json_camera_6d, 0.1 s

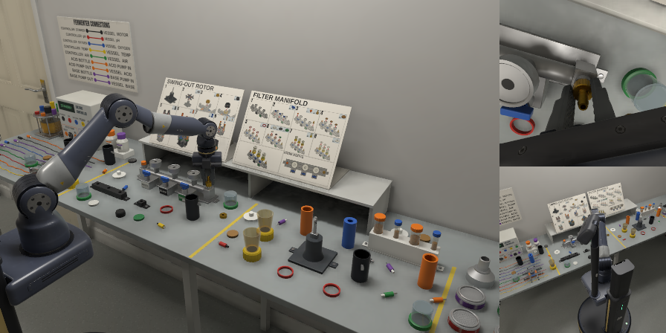R -162 60 1681, 1 91 42, 100 -1 0, 23. Base. Camera 853, -1 -90 -43
{"arm": {"position": [-0.162, 0.060, 1.681], "rotation": [-0.008, -0.424, 0.906, 1.000, -0.012, 0.003], "gripper": 0.023}, "base": [0.000, 0.000, 0.000]}

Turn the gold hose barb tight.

{"arm": {"position": [-0.163, 0.060, 1.680], "rotation": [-0.008, -0.431, 0.902, 1.000, -0.009, 0.004], "gripper": 0.012}, "base": [0.000, 0.000, 0.001]}
